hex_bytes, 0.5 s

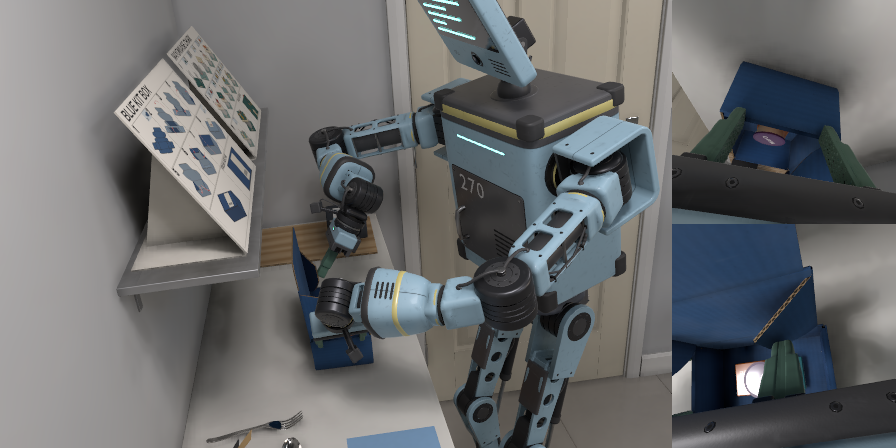R -116 742 1303, -56 81 -17, -14 11 98, 0. L -79 805 1117, -4 82 58, -99 2 -10, 80. Base. Camera 1759, -5 43 90, 99 11 0

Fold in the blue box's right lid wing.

80A76D65D7A27BD41AFFB80080080080080080045D800800800
